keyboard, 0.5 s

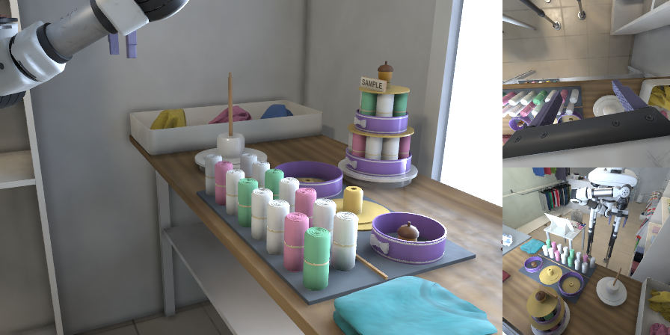R -291 92 1134, -1 100 -1, -58 0 82, 93. Base. Camera 449, 0 31 95, 100 0 0

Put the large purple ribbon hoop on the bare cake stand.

> d21 f4 s12 k1 e19 j3 x64
